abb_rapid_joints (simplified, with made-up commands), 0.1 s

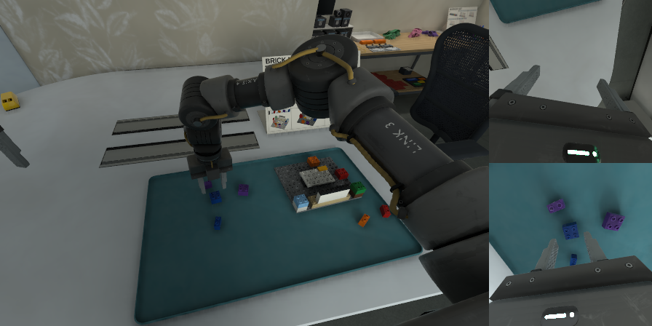R joints 100 0 -113 77 -69 15 -16, 563 -37 69, 0 0 -100, 7 -100 0, 50. L joints 148 38 -132 115 -70 38 -138, 450 320 307, 0 0 -100, -90 43 0, 110. Torso joints 931. Base. Camera 129 -20 580, 69 -18 -70, -25 -97 0
T_ROB_R: MoveAbsJ [100.4,0.5,-113.3,77.3,-69.2,15.1,-16.4], v10, fine, tool0;
T_ROB_R: g_MoveTo 50.4;
T_ROB_L: MoveAbsJ [147.7,38.0,-132.5,115.3,-70.5,37.7,-138.5], v10, fine, tool0;
T_ROB_L: g_MoveTo 110.0;
Set_torso [931.1];
Set_base [0.0,0.0,0.0];

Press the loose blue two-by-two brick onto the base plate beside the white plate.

T_ROB_R: MoveAbsJ [98.1,-0.1,-114.4,75.8,-68.0,13.6,-17.0], v150, fine, tool0;
T_ROB_L: MoveAbsJ [147.6,38.0,-132.5,115.3,-70.4,37.7,-138.5], v10, fine, tool0;
